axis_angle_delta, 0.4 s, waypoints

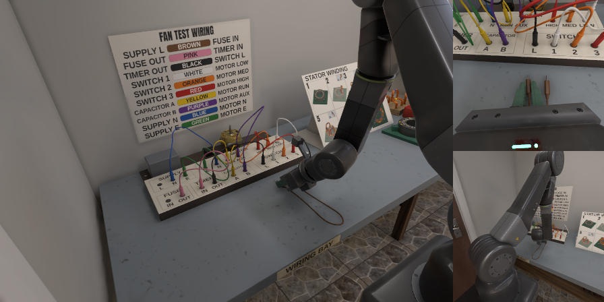R 533 5 838, 71 12 -69, 17 -99 0, 11. Base. Camera 29 431 1335, 78 -38 -49, -48 -88 -9

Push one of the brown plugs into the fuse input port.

position: -1.8 1.7 6.4; rotation: -0.01 -0.26 0.97 2.2; gripper: 0.0
base: 0.0 0.0 0.0
